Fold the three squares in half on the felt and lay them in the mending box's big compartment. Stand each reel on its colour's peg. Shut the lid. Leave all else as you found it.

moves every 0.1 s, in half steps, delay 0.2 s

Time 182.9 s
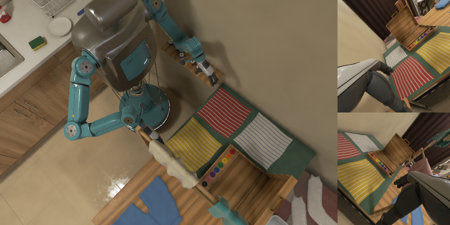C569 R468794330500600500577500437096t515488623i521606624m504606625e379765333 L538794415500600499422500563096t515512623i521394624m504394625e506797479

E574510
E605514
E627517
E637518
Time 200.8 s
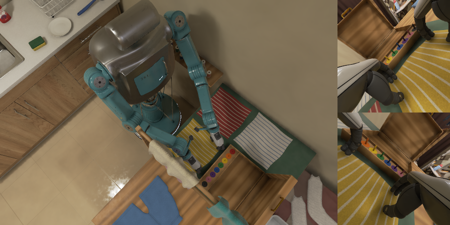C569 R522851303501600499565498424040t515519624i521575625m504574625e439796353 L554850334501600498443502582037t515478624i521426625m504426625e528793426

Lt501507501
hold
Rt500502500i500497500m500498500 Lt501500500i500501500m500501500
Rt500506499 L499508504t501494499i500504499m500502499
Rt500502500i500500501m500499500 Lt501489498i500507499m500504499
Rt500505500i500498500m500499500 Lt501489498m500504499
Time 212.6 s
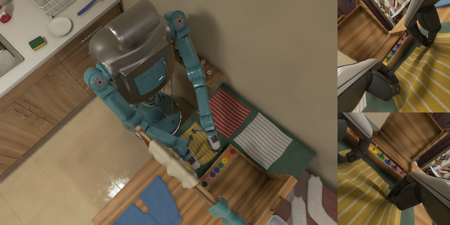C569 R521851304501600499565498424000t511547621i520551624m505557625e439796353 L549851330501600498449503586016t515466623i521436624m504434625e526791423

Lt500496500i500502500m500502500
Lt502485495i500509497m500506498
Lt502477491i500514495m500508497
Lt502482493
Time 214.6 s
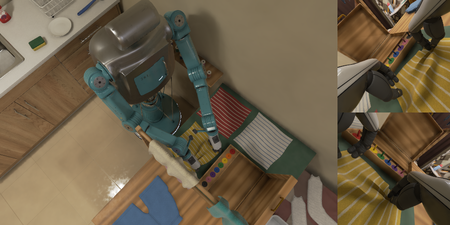C569 R521851304501600499565498424000t511547621i520551624m505557625e439796353 L550846329498600502449497586022t515472625i521435625m504435625e527789421

L501498499t501506500i500494500m500494500
L501498499501500501500t501502500i500499500m500499500
Lt500506500i500494500m500494500
Lt500502500i500499500m500499500e510494498
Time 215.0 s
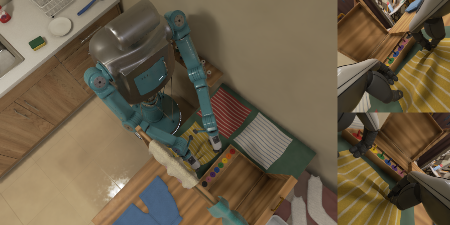C569 R521851304501600499565498424000t511547621i520551624m505557625e439796353 L550846329498600503449497586030t515476625i521431625m504430625e527788420

L500502500503500500500t500507500i500493500m500493500
hold
L500502500
L500504500
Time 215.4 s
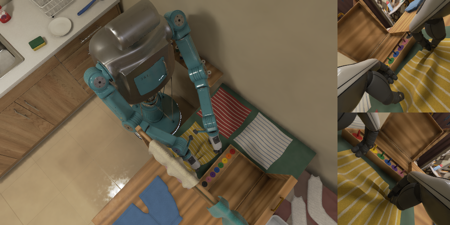C569 R521851304501600499565498424000t511547621i520551624m505557625e439796353 L550846329498600505449495586042t515482625i521424625m504424625e528787419

L501508499
L500512500
L500512500
L500516500
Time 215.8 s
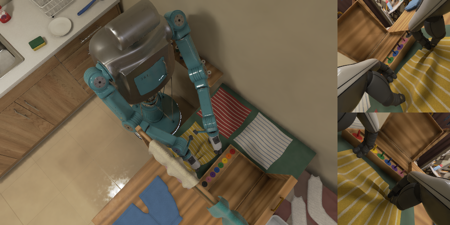C569 R521851304501600499565498424000t511547621i520551624m505557625e439796353 L550847329498600505449495586045t515483625i521423625m504423625e528787419

L501518499e505494497
L500516500e508492497
L501510501e506496500
hold
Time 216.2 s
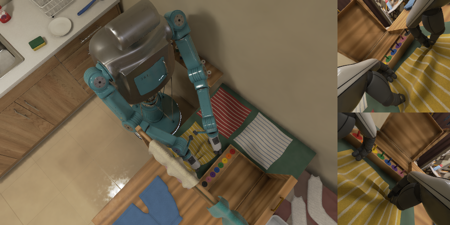C569 R521851304501600499565498424000t511547621i520551624m505557625e439796353 L550850329498600504449495586045t515483625i521424625m504423625e529786418

hold
Li500498500
L500510503501500501500
L500510503500500500500m500498501
L499510504499500499500t500498500i500499501m500499501
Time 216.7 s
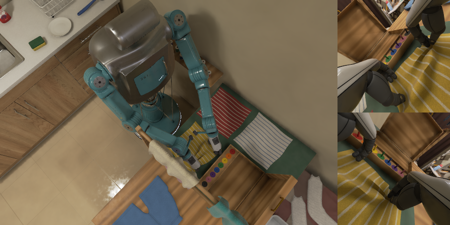C569 R521851304501600499565498424000t511547621i520551624m505557625e439796353 L550850329498600504449496586044t515483625i521424625m504424625e529786419

L499510504499500499500i500500501m500500501
Lt500497500i500501501m500502501
L500510503t500495499i500502500m500501500
Lt501489498i500506499m500504499
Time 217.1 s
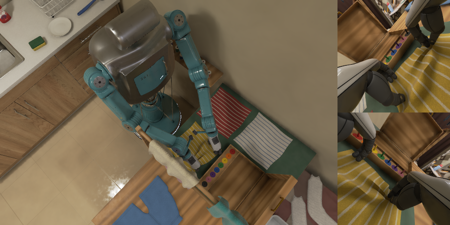C569 R521851304501600499565498424000t511547621i520551624m505557625e439796353 L550850329499600501449499586042t515482625i521425625m504425625e529787420

Lt501482496i500511497m500506498
L499510504503500503500t500501500i500502500m500502500
Lt499502501i500501500
Lt500498500i500503500m500502500
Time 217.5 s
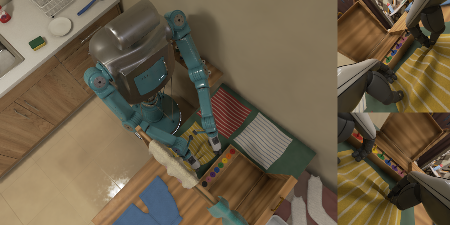C569 R521851304501600499565498424000t511547621i520551624m505557625e439796353 L550851328499600501449499586024t516469622i521431624m504429624e529787420

L500508503504500501500t500504501i500498501m500499501
Lt500495499i500503500m500502500
Lt499502501i500499501m500501501
Lt500499501i500502501m500504501
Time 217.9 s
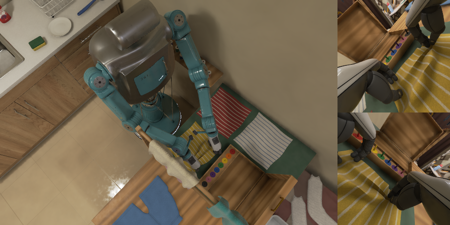C569 R521851304501600499565498424000t511547621i520551624m505557625e439796353 L550851328499600502450498586026t515472623i521432625m504430625e529787419

Li500503501
Lt500498500i500504500m500505500
Lt500497499i500503499m500502499
Lt501488497i500508498m500504499
Lt500498500i500501500m500504500
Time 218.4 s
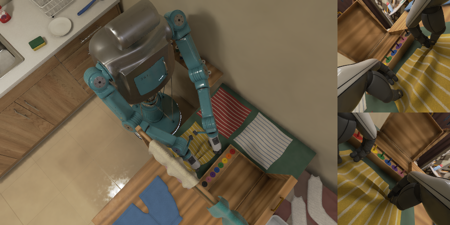C569 R521851304501600499565498424000t511547621i520551624m505557625e439796353 L550850328499600502450498586023t515471624i521433626m504434625e529787419

L500510506503500503500t501492498i500507498m500503499
Lt502482493i499514495m500507497
Lt503474489i499519493m501509496
L499506504t502482492i499512496
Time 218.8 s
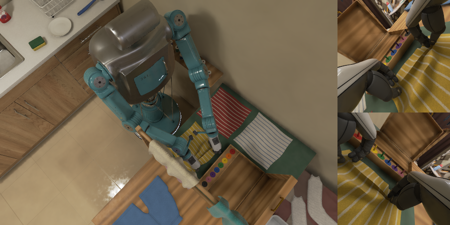C569 R521851304501600499565498424000t511547621i520551624m505557625e439796353 L550851328498600502450497586010t516463622i521438624m504438624e529786419

Lt501488495i500510497m500503500
Lt501492497i500508498
Lt501496499i500505499m500500501
Lt500497500m500500501
hold
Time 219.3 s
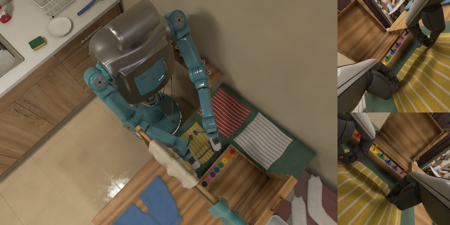C569 R521851304501600499565498424000t511547621i520551624m505557625e439796353 L550851329498600503450497586000t516457621i521443624m504444623e529787419

Li500505499
Lt501495498i500506499m500501500
Lt501494498i500507498m500502500
L499506501t501493498
Li499507498
Lm500502500
Lt501492497m500502499
Li500508497
Lm500502499
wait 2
R500494500 L499498504499500499500
R500486500 L497490506
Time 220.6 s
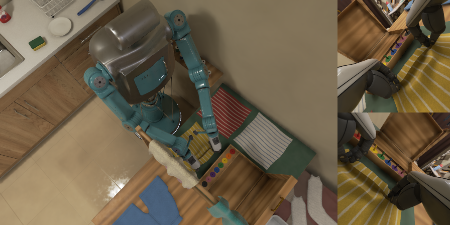C569 R521851304501600499565498424000t511547621i520551624m505557625e439796353 L550851328498600503450497586000t516457622i521444624m504446624e529786419

R499480499499500499500 L497482506497498497500
R497480500e490500491 L497478503
R497480500e488498487 L497480503497500497500
R500480500e491496486 L499482501
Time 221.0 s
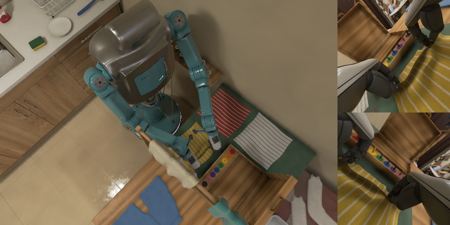C569 R521848304502600498565498424000t511547621i520551624m505557625e438796353 L549847329500600501449499586000t516457622i522444624m504446624e530789422

R499482501e492498488 L499482501497500497500
R499482501e489498488 L499480501496500499500
R499480501499500499500e491496486 L497480503
R499482501e491496489 L499480501499500499500
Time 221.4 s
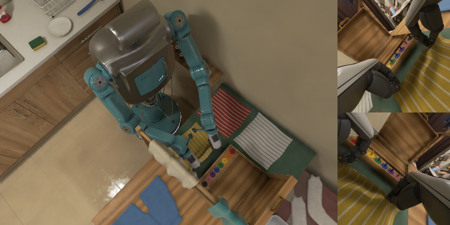C569 R521843304502600498565497424000t511547621i520551624m505557625e436796350 L549843330501600498449502586000t516457622i522444624m504446624e531790424

Re495496493 L499488501499500499500
R500498500
hold
hold
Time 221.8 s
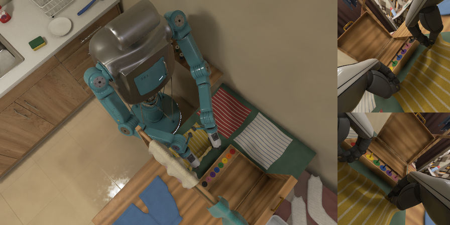C569 R521841304502600498565497424000t511547621i520551624m505557625e435795348 L549841330502600497449503586000t516457622i522444624m504446624e532790426

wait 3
R497480506497502497500e490500491 L497480506497500497500
R496462513496502496500e482500484 L495462514494500497500
R497454516496500496500e482500487 L497454519494500497500
R497454516496500496500e485496484 L497454516496500496500
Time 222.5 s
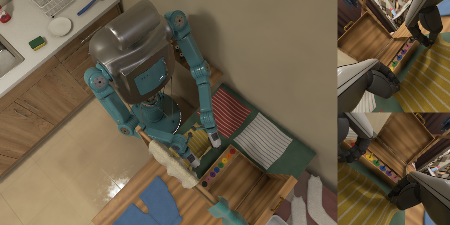C569 R520838305503600496565495424000t511547621i520551624m505557625e432795346 L549838331503600496449505586000t516457622i522444624m504446624e533791428

R498454514496500496500e485492481 L498456514496500496500
R498456511496500496500e488492484 L495456514494500497500
R498454511496500496500 L496454513493500496500
R498454511496500496500 L498454511494500495500
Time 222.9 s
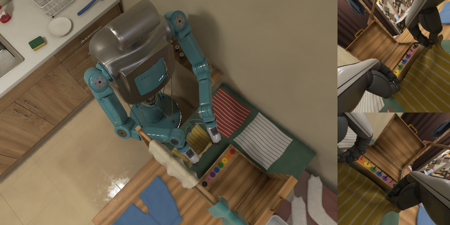C569 R520827308507599492564489424000t511547621i520551624m505557625e429794343 L548827335505599491449511585000t516457622i522444624m504446624e535792433

R499452510496500496500 L498456511497500497500
R500452508496500496500 L498454511496500499500
R500452508497500497500 L498454509496500499500
R500452508497500497500 L499454510497500497500
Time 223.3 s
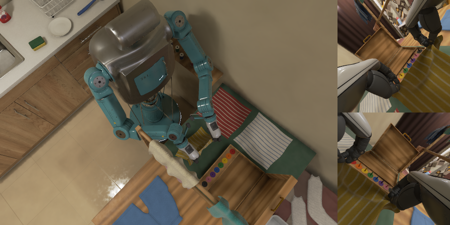C569 R520817310510599489564485425000t510547621i520551624m505557625e429793342 L548817337508599486450516585000t516457622i522444624m504446624e537792435

R500452506497500497500 L499454507497500497500
R500452506497500497500 L499454507497500497500
R500450506497500497500 L499454507497500497500
R500452506496500499500 L500458506497500497500
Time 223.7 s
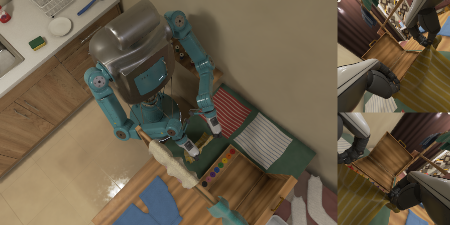C569 R520806312512598486564482425000t510547621i520551624m505557625e431792341 L547807339510598484450519584000t516457622i522444624m504446624e539791435

R500472503 L500474503
R500492500
hold
L500500500
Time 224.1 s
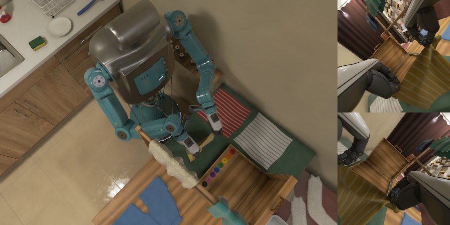C569 R520800313513598485564480426000t510547621i520551624m505557625e433790340 L547801340511598482450521584000t516457622i522444624m504446624e540790434

hold
hold
hold
hold
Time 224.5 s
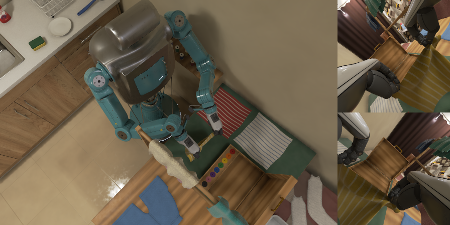C569 R520800312513598485564480426000t510547621i520551624m505557625e433790340 L547801340511598482450521584000t516457622i522444624m504446624e540790434

hold
hold
hold
hold
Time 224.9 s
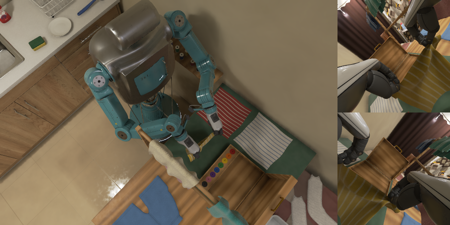C569 R520800312513598485564480426000t510547621i520551624m505557625e433790340 L547801340511598482450521584000t516457622i522444624m504446624e540790434

hold
hold
hold
hold
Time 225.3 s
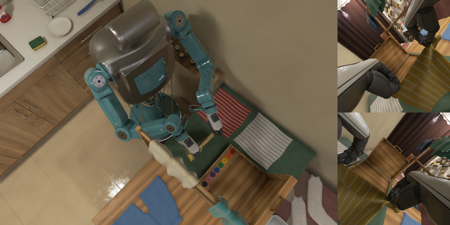C569 R520800312513598485564480426000t510547621i520551624m505557625e433790340 L547801340511598482450521584000t516457622i522444624m504446624e540790434

hold
hold
hold
hold
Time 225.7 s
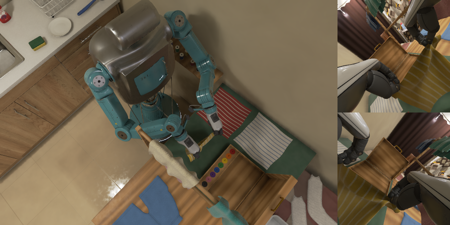C569 R520800312513598485564480426000t510547621i520551624m505557625e433790340 L547801340511598482450521584000t516457622i522444624m504446624e540790434

R503500497499500499500 L503500497
R516500485e505490491 L515500486497500500500
R528500474497500497500e512478481 L527500476496500499500
R531502471496500496500i499481490e510474477 L530500473496500496500
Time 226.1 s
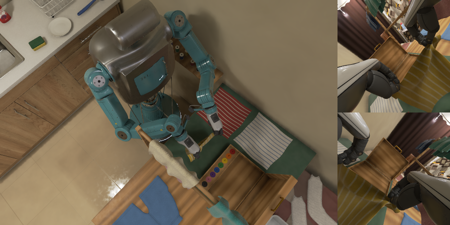C569 R522800310514598484564479426000t510547621i520551624m505557625e433789339 L549801338511598481450522584000t516457622i522444624m504446624e540789434

R526504475e508482485 L526500477496500496500
R518504483498500496500e505492494 L519498485494500497500
R511506491497500495500 L512500492
R503510497 L504506498
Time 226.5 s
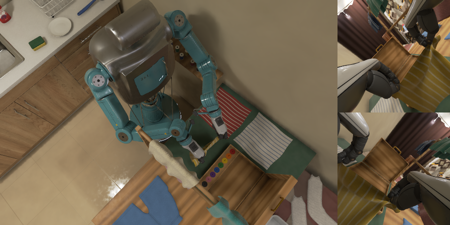C569 R527801306516597482563476426000t510547621i521550624m505557625e435785336 L554801333513597478451525583000t516457622i522444624m504446624e541787432

R496516504 L497514503499500499500
R492522509 L491522508
R489526512 L488526511
R487528512e485520516 L487528512
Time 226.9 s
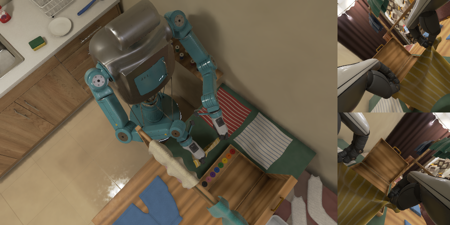C569 R526805307517597481563474426000t510547621i521550624m505557625e434787337 L554804334513597478451526583000t516457622i522444624m504446624e540789433

R484528515501500501500e485522519 L484530515501500501500
R480530520503500503500 L480530520503500503500
R476532521 L476534521
R474534523501500501500 L473534524504500501500
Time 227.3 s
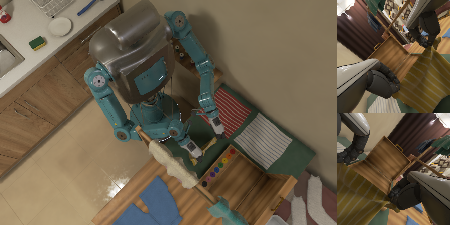C569 R523810310516597482563476426000t510547621i521550624m505557625e430792340 L550810337512597479450525583000t516457622i522444624m504446624e538792437

R472534526503500503500 L472534526
R470536527 L470534527e493516529
R470534527 L472536528503500503500
R473532527503500503500 L472532526
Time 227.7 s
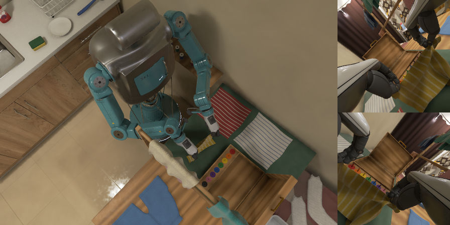C569 R517817315515597483563478426000t510547621i521550624m505557625e424796343 L544817343512597480450523584000t516457622i522444624m504446624e536796443

R474532525 L473532524503500503500
R476530521503500503500 L476530524
R476528521502500504500 L477528523504500501500
R478526521502500504500 L477526520504502501500
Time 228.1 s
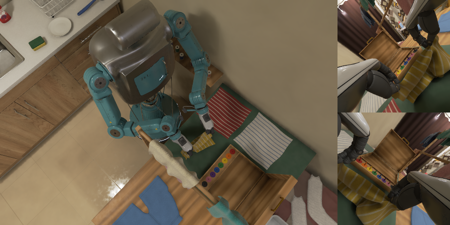C569 R511825321513598485564480426000t510547621i521550624m505557625e418799346 L538825349510598482450520584000t516457622i522444624m504446624e533800448

R478526521503500503500 L477526520503502503500
R478524521503500503500m500487494 L477526520503500503500
R478526521503500503500 L477524520503500503500
R477526520503502503500e479504505 L480522520504500501500
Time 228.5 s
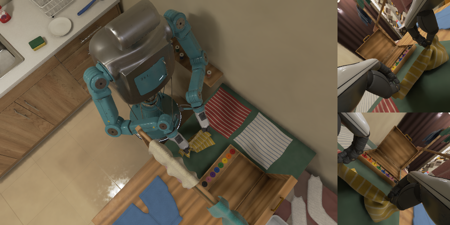C569 R507830325511598487564483425000t510547621i521550624m505556625e413801349 L534830353509598485450518585000t516457622i522444624m504446624e531802452

R478524518503500503500 L480524520504500501500
R480522520503500503500 L480524520503500503500
R481520518503500503500 L481522518503500503500
R488512511 L488512511
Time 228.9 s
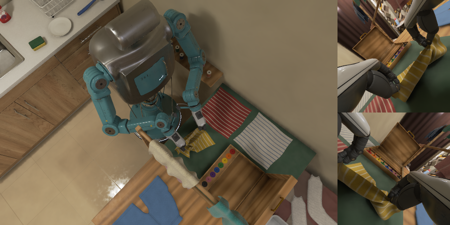C569 R501835330509599489564486425000t511547621i521550624m505556625e409803351 L529835358507599487450515585000t516457622i522444624m504446624e528804455

hold
hold
hold
hold
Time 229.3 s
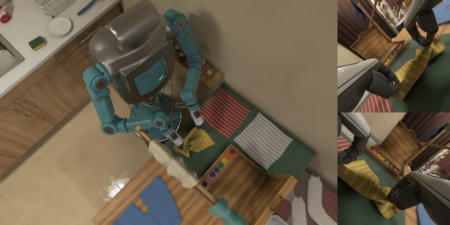C569 R500836331509599490564486425000t511547621i521550624m505556625e407803352 L528836358507599488450514585000t516457622i522444624m504446624e527804456

R503480497 L503480497
R505460494499500499500 L507460495499500499500
R508450494497500497500 L508450494
R508452494 L505452494499500499500
R507452493499500499500 L507452493497500497500
